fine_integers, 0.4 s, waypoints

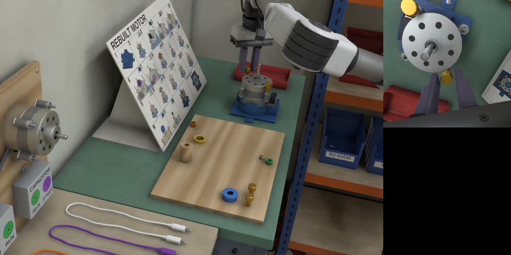R 672 -182 112, 0 0 -100, 88 48 0, 24. Camera 635 1193 737, 11 -84 -53, -98 -18 8
67157,-18238,11199,-16009,-27008,-14,2368

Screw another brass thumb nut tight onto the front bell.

67223,-18212,11270,-1485,-31351,1,2368
